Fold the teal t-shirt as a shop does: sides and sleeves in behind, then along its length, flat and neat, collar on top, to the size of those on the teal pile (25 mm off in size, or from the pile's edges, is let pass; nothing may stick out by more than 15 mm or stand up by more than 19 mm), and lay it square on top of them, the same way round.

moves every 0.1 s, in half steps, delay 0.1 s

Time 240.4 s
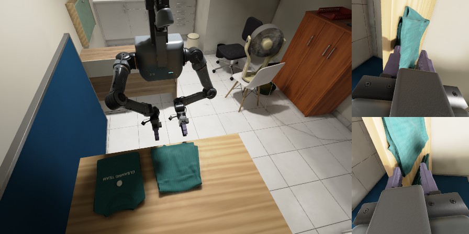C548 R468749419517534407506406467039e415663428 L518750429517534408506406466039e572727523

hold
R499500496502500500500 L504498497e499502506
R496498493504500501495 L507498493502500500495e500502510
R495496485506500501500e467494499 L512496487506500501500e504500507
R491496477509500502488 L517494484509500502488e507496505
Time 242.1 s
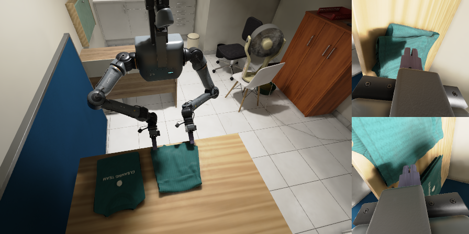C548 R466749397514560421511420441000e382671436 L529750409516559421511419442000e576725519

R505522483506500501500 L505526483507500503500
R502526487 L502526487504500501500
R502526491502500500500 L502526491
R503522495 L501524494
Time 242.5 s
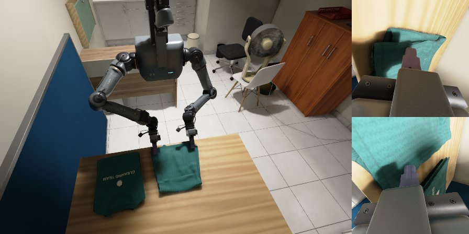C548 R467755393513564424511423437000e384673436 L531755404514564425512423437000e572727519

R500518500 L500518498
R500512500 L500510500
R500506500 L500504500
hold
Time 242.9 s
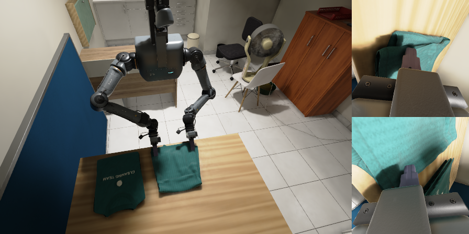C548 R467759392514564425511423437000e386673435 L531759404514564425512423437000e570728520

R500502500 L500502500
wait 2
L500502500
R500504502
R499504504 L501504504
R497504507 L500502508
R497504515 L497502515
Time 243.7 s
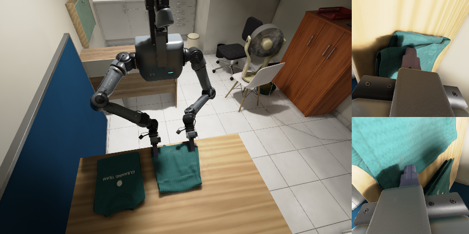C548 R467759392514564425511423437000e386673435 L531759404514564425512423437000e570728520

R496504521 L496504521
R495504527 L495504526
R496504529 L493502526
R493504528 L493504528e513492505
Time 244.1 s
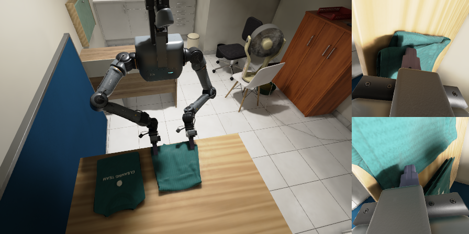C548 R467759396514564424511423437000e385674436 L530759407514564424512423437000e572727522

R493504528 L495504527
R493504528 L495502526
R494504530 L493504528
R494504530 L493504528
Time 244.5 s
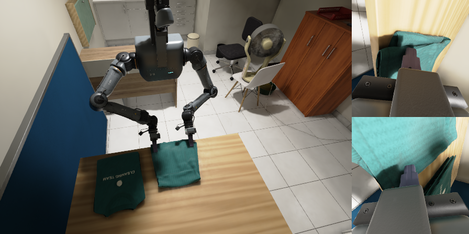C548 R466759401514564424511423437000e384674436 L529759412514564424512423437000e574726524

R493504528 L495502527
R495504526 L495502526
R495504524 L495504524
R496504519 L495504517
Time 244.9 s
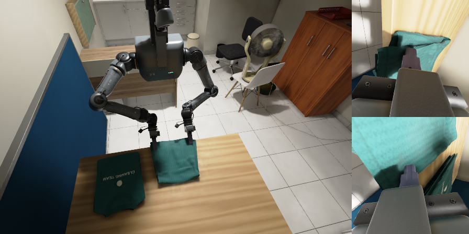C548 R465759406514564424511423437000e383674437 L528759418514564424512423437000e576726526

R497504515 L498502511
L499502506
hold
L499504504
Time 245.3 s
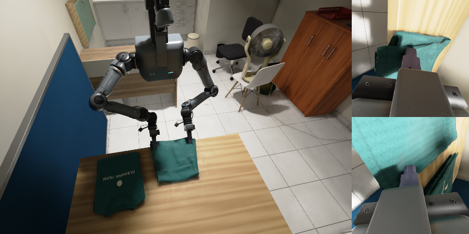C548 R465759408514564424511423437000e383674437 L528759420514564424512423437000e576726526

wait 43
Re484516511
Re468530521
R499504506e470534524
Re475534526
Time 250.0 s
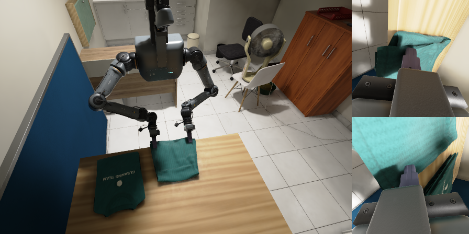C548 R464759408514564424511423437000e380678439 L528759420514564424512423437000e576726526

Re477534525
R499504504500498500500e480534524 Le505498495
R501502504e483536528
Re488538529
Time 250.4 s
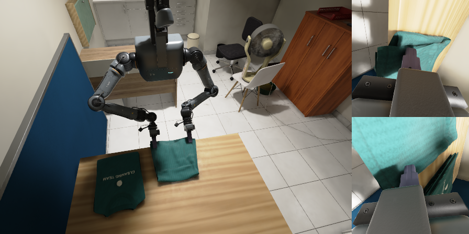C548 R464759408514564425511423437000e375685445 L528759420514564424512423437000e576726526

Re490540531
Re492542532
Re495546534
Re497548537
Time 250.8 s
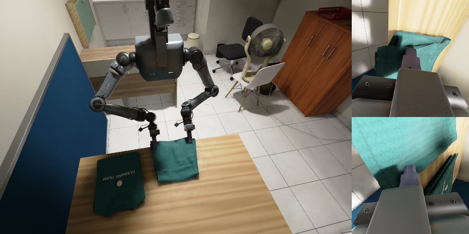C548 R465759409514564425511423437000e373694452 L528759420514564424512423437000e577725526

Re501550543
Re503552546
Re506554552
R500502502e510554557
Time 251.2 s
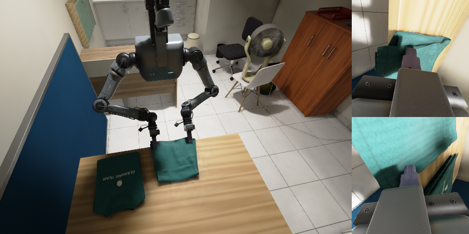C548 R464759409514564425511424437000e372705461 L528759420514564424512423437000e577725526

Re512554561
Re518556566
R500502502e522554569
Re519536551
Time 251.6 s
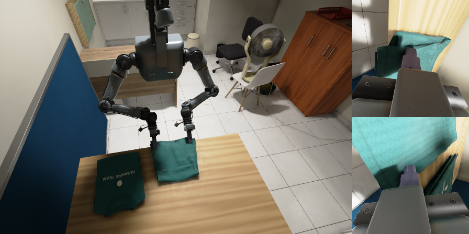C548 R464759408514565425511424436000e375717474 L528759420514564424512423437000e577725526

hold
L498502500500500500500
hold
L500502502
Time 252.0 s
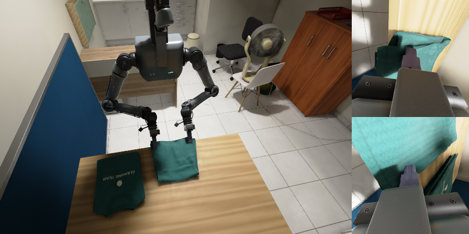C548 R465759409514564425511424437000e377722481 L528759420514564424512423437000e577725526

hold
hold
R498498502500500500500 L498498502
R498494502 L498494502500500500500
R498486502498500498500 L498486502498500498500
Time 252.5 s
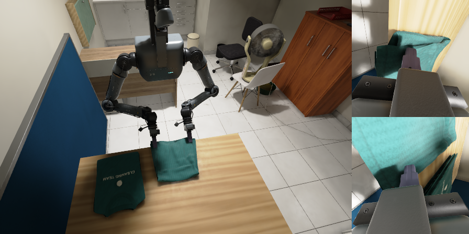C548 R464759409514564425511423437000e377722481 L528759420514564424512423437000e577725526

R499478504496500499500 L499476504496500499500
R499472506496500499500 L499472506496500499500
R500472508494500499510 L500472508496500499510
R498478513492500500506 L496478511492500500506
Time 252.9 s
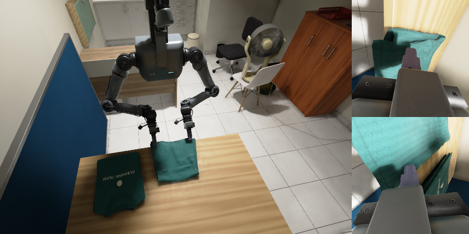C548 R464754410515562423511421439000e377721479 L527754422515561423511421440000e577725525

R497488517487500498509 L495488515487500498509e502500502
R495492524483500497500e504514520 L495494524483500495500e500502508
R492494530481500496514e503522544 L492496530481500496512
R491498537479502496500e498524560 L489498537481500496500e484512540
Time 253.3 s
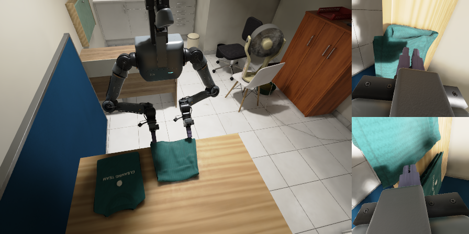C548 R463750414516553417510415448008e378722479 L526751426515552416509415448002e578725525

R490498541479502496505e496520562 L488498541479498496512e475516556
R490498541479500496500e490516563 L488496541479498496500e476514562
R489498537479500496506e490512563 L489498537479500496507e477510560
R492498530479500496500e491510557 L491500528478500494500e481506555
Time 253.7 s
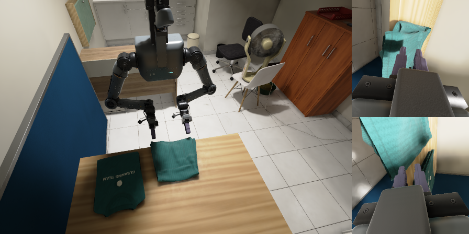C548 R461750423517539409507408462025e377726493 L524750435517538409507408462025e574728536

R497502525478500494509e494506552 L495502524478500494509e481504549
R498512521478500494500e500506549 L496510521479500496500
R496520519479500496509e504506548 L496520519479500496508
R497528517479500496500e507508545 L497528515476500495500
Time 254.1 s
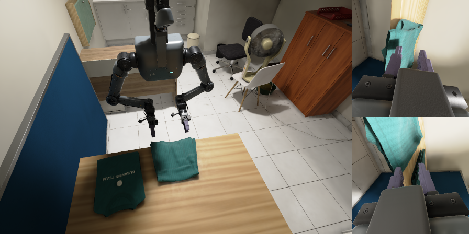C548 R460752429517523404504403478040e376728505 L523752440518523404504403478041e570728547

R497532513479500496505e513508542 L497534513479500496505
R500530510481500496500e516508540 L498532511483500497500e477506517
R500526508485500497500e517506535 L499526506487500497500e472506524
R499520506491500498500e513506522 L499518504489500498500e478506515
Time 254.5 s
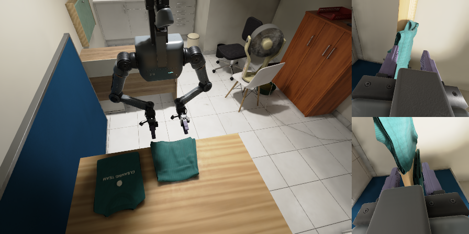C548 R460758431518507402501400493048e379729514 L522759443519507402501400493048e567729549

R498514502496500499500 L498512502494500499500
hold
L502502500500500500503
R500500500500500500500
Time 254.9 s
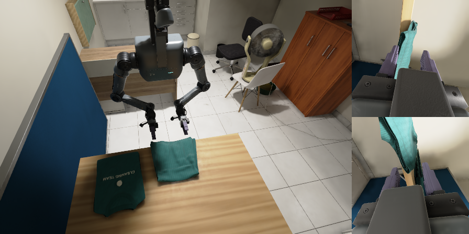C548 R459760432518504402500400496048e381730517 L522761443519503402501400497048e564730551

hold
hold
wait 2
R500502498 L502502498
R497504496 L505504495
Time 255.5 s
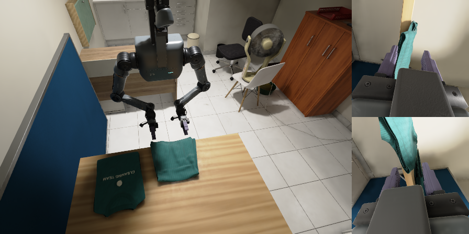C548 R459760432518504402500400496048e381730517 L522761443519503402501400497051e564730551

R494508493 L509508492
R494510489 L512510489
R493512487 L515510485
R494512483 L516510480
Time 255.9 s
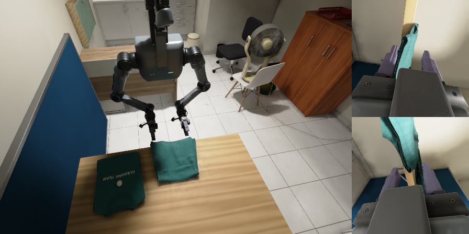C548 R458762430518504402500400496048e381730516 L524762442519503402501400497051e564730550

R496508480 L512508477
R500504478 L507504476
R503500475 L507502474
R507498472 L507498472
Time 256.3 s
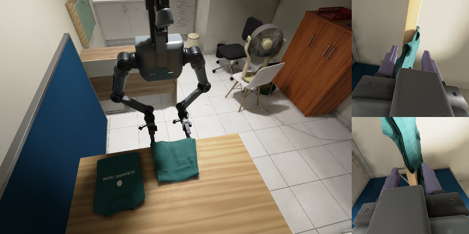C548 R458764426518504402500400496048e382731514 L526764437519503402501400497051e564731548

R505496476 L505496476
R503494483 L503494483
R502488491 L500488492
R501482496 L499480496
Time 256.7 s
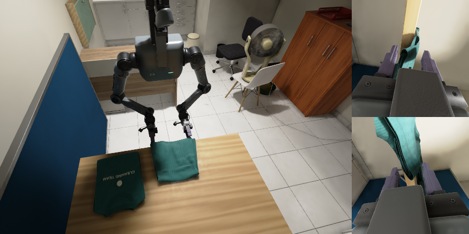C548 R459763421518504402500400496048e383731512 L528763432519503402501400497051e564731545

R500478498 L502478498e513496495
R500476498 L502478498
R502478498 L500476498
R500478498 L500478500
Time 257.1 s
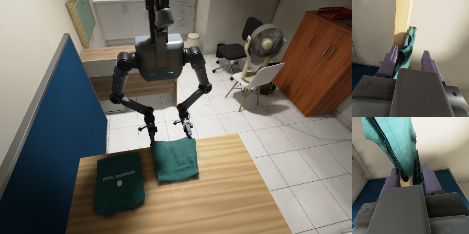C548 R459758420518504402500400496048e381730511 L528759431519503402501400497051e566730544

R500478500 L500482500
R500484500 L500484500
R500488500 L500488500
R500492500 L500492500
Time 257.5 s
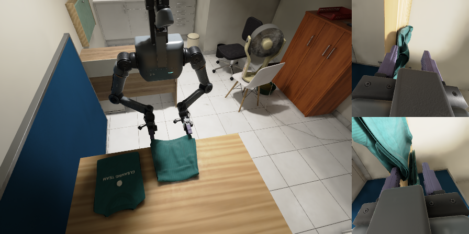C548 R459754420518504402500400496048e380730511 L528754431519504402501400497051e568730545

L500496500
hold
hold
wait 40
R500496500 L500496500
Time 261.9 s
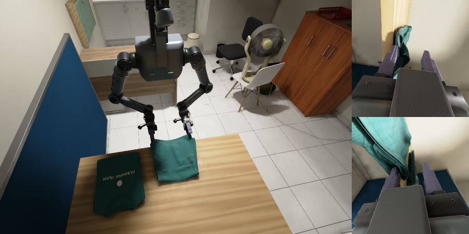C548 R459753420518504402500400496048e380730511 L528753431519503402501400497051e568730545

R500492500 L500492500
R500488500 L500488500
R500488500 L500486500
R500486500 L500486500
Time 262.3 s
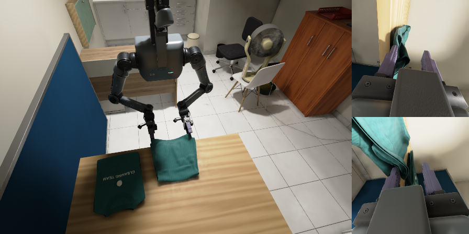C548 R459751420518504402500400496048e379730511 L527751431518503402501400497051e568730545

R500486500 L500486500
R500488500 L500488500
R500492500 L500492500
R500496500 L500496500
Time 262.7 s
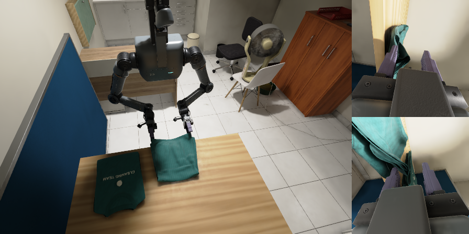C548 R459748420518504402500400496048e378729511 L527749431519503402501400497051e569729545

hold
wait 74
R500502498500500500492 L502502500500500500489
R500504498500500500482 L502504500500500500479
R502506498 L500506500
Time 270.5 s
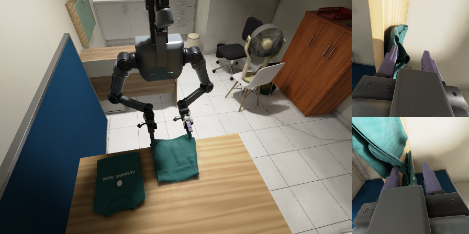C548 R459748420518504402500400496048e378729511 L528749431519503402501400497051e569729545

R502510498500500500472 L500510500500500500471
R500512498 L500512500
R500512498500500500483 L500512500500500500492
R500514498 L500514498
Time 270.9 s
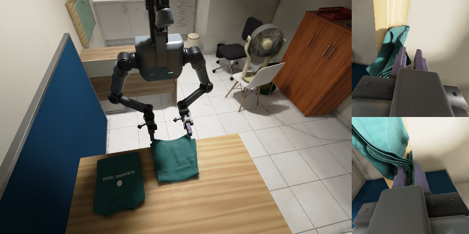C548 R459751419518504402501400496014e379730511 L528751431519503402501400497014e569729545

R502514498500500500496 L500514498500500500496
R502512498 L500512500e499500494
R500510498500500500495 L500512500500500500495e501500494
R500510498 L500510500
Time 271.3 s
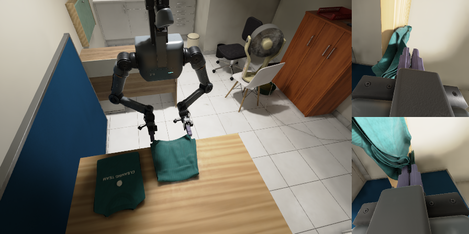C548 R459753419518504402500400496002e380730511 L528754431519503402501400497003e568730545

R500508500 L498506500
L500504500
R500502500
R500502500 L500502500
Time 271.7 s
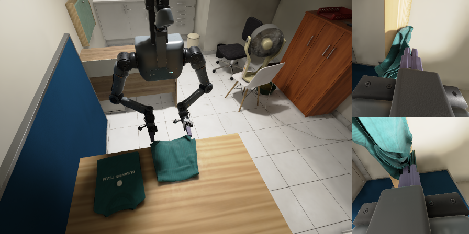C548 R459755419518504402500400496002e380730511 L528755431519503402501400497002e568730544

hold
hold
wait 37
R498498502 L501498504
R495498505 L504496507
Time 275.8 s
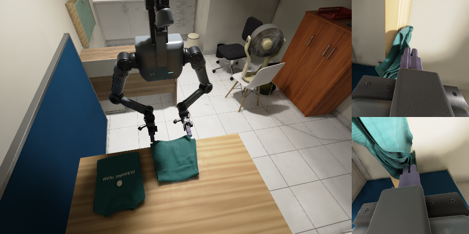C548 R459755419518504402500400496002e380730511 L528755431519503402501400497002e567730544

R492498510498500500500 L504496511498500498500
R491496514e490496500 L503496516
R491496514498500498500 L502498518
R492498512 L501498516498500500500
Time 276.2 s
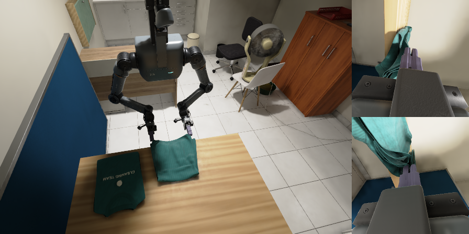C548 R458754421518503402501400497002e379729511 L528754433519502402500400498002e569729546

R492502512 L503502514
R493506514498500500500 L503506514
R493510514 L503512514498500500500
R492514512 L503514514
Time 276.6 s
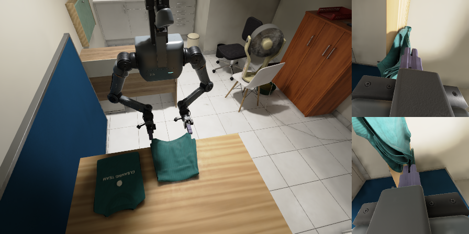C548 R456755424518502402500400498002e377729513 L529755436518501402500400499002e569729548

R494518509498500498500 L502516512498500498500
R496518509 L502518510
R499514506 L499514506
R499510504 L499510504
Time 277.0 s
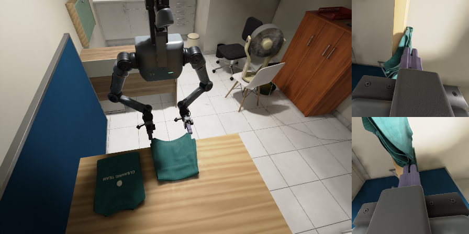C548 R454758426518500402500400500002e377729514 L529758439518500402500400500002e568729550

L500506502
hold
hold
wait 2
R500502500
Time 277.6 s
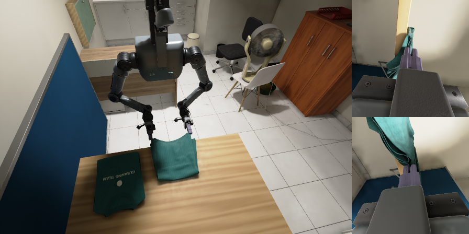C548 R454759427518500402500400500002e378729515 L529760439518500402500400500002e568729550

R500504500496500501500 L500502500496500499500
R502506500492500500500 L500506498492500500500
R502510498489500496500 L499512496489500498500
R501514496485500495500 L499514496485500497500
